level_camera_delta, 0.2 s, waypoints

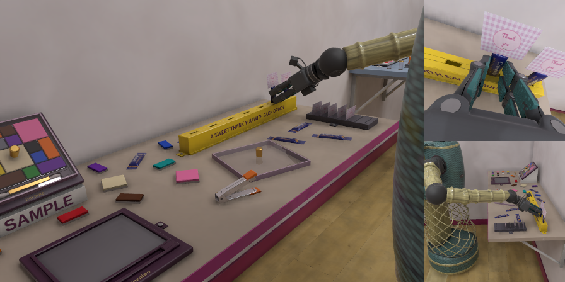R 219 306 1246, -61 54 58, 69 -1 73, 26. Base. Camera 388, -2 35 94, 100 5 0

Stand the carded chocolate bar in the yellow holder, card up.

R500510501500501499498 B500500500
